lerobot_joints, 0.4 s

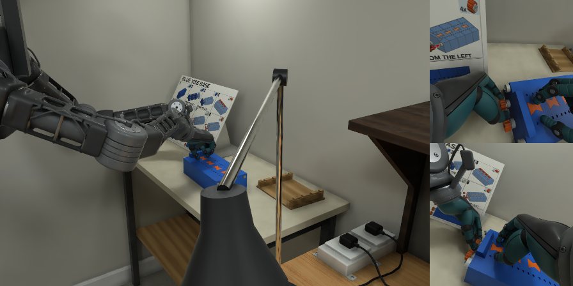R joints 65 19 -85 83 26 -47 74, 633 63 77, 15 29 -95, 96 20 21, 19, tips 15 30 124, 24 64 125, 6 64 125, -10 40 66. L joints 33 12 -15 69 42 -74 41, 646 133 27, -22 -70 -68, -87 -17 46, 15, tips 15 -26 124, 16 -68 125, 6 -43 74, -10 -40 66. Torso joints 428. Base. Camera 271 -1178 595, 29 89 -34, 95 -31 0
{"right_j1.pos": 64.7, "right_j2.pos": 19.2, "right_j3.pos": -85.3, "right_j4.pos": 82.7, "right_j5.pos": 26.3, "right_j6.pos": -46.7, "right_j7.pos": 74.4, "right_grip.pos": 20, "right_thumb_x.pos": 15.1, "right_thumb_y.pos": 30.0, "right_thumb_z.pos": 124.3, "right_index_x.pos": 24.1, "right_index_y.pos": 64.5, "right_index_z.pos": 125.2, "right_middle_x.pos": 6.4, "right_middle_y.pos": 64.3, "right_middle_z.pos": 125.2, "right_ring_x.pos": -10.2, "right_ring_y.pos": 40.2, "right_ring_z.pos": 65.7, "left_j1.pos": 33.5, "left_j2.pos": 12.0, "left_j3.pos": -14.8, "left_j4.pos": 68.6, "left_j5.pos": 42.4, "left_j6.pos": -73.8, "left_j7.pos": 40.8, "left_grip.pos": 15, "left_thumb_x.pos": 14.8, "left_thumb_y.pos": -25.8, "left_thumb_z.pos": 124.3, "left_index_x.pos": 15.8, "left_index_y.pos": -67.7, "left_index_z.pos": 125.3, "left_middle_x.pos": 6.2, "left_middle_y.pos": -43.4, "left_middle_z.pos": 74.2, "left_ring_x.pos": -9.9, "left_ring_y.pos": -40.4, "left_ring_z.pos": 65.8, "t1.pos": 427.9, "forward.pos": 0.0, "left.pos": 0.0, "turn_left.pos": 0.0}

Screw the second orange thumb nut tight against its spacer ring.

{"right_j1.pos": 63.5, "right_j2.pos": 19.0, "right_j3.pos": -85.9, "right_j4.pos": 82.3, "right_j5.pos": 24.5, "right_j6.pos": -46.3, "right_j7.pos": 75.3, "right_grip.pos": 34, "right_thumb_x.pos": 11.1, "right_thumb_y.pos": 16.4, "right_thumb_z.pos": 126.2, "right_index_x.pos": 24.1, "right_index_y.pos": 64.5, "right_index_z.pos": 125.2, "right_middle_x.pos": 6.4, "right_middle_y.pos": 65.0, "right_middle_z.pos": 125.2, "right_ring_x.pos": -10.1, "right_ring_y.pos": 40.2, "right_ring_z.pos": 65.2, "left_j1.pos": 33.2, "left_j2.pos": 12.3, "left_j3.pos": -14.7, "left_j4.pos": 69.3, "left_j5.pos": 41.9, "left_j6.pos": -74.2, "left_j7.pos": 41.9, "left_grip.pos": 6, "left_thumb_x.pos": 14.9, "left_thumb_y.pos": -32.6, "left_thumb_z.pos": 124.3, "left_index_x.pos": 15.0, "left_index_y.pos": -62.0, "left_index_z.pos": 125.6, "left_middle_x.pos": 6.1, "left_middle_y.pos": -43.5, "left_middle_z.pos": 74.8, "left_ring_x.pos": -9.8, "left_ring_y.pos": -40.2, "left_ring_z.pos": 65.7, "t1.pos": 427.1, "forward.pos": 0.0, "left.pos": 0.1, "turn_left.pos": 0.0}
